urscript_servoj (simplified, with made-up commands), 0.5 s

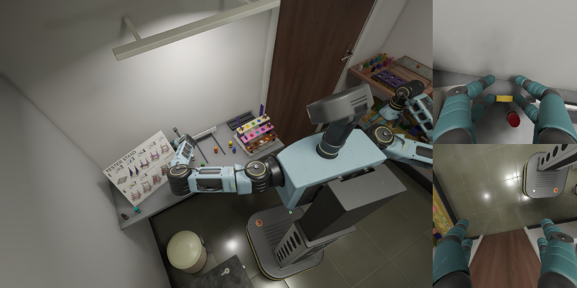R joints 107 133 -83 139 -83 112 97, 194 -451 215, 0 0 -100, 2 100 0, 112, tips 19 -66 131, 19 66 131, -19 66 131, -19 -66 131. L joints 81 76 -108 93 -143 36 -18, 575 489 49, 66 24 -71, 34 -94 0, 30, tips 18 23 131, 19 -23 131, -19 -25 131, -19 24 131. Torso joints 662. Base. Camera -241 421 1061, 58 -11 -81, -29 -95 -8
right: servoj([1.8746, 2.3272, -1.4502, 2.4243, -1.4433, 1.9490, 1.6965])
right: rq_move(0)
right: set_thumb([0.019, -0.066, 0.131])
right: set_index([0.019, 0.066, 0.131])
right: set_middle([-0.019, 0.066, 0.131])
right: set_ring([-0.019, -0.066, 0.131])
left: servoj([1.4207, 1.3222, -1.8899, 1.6234, -2.4872, 0.6226, -0.3187])
left: rq_move(185)
left: set_thumb([0.018, 0.023, 0.131])
left: set_index([0.019, -0.023, 0.131])
left: set_middle([-0.019, -0.025, 0.131])
left: set_ring([-0.019, 0.024, 0.131])
set_torso([0.662])
set_base([0.000, 0.000, 0.0000])

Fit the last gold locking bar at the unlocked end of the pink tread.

left: servoj([1.4303, 1.4176, -1.8270, 2.1494, -2.6473, 1.1799, 0.0598])
left: set_index([0.019, -0.024, 0.131])
left: set_middle([-0.019, -0.022, 0.131])
left: set_ring([-0.019, 0.021, 0.130])
set_base([0.000, 0.000, -0.0003])
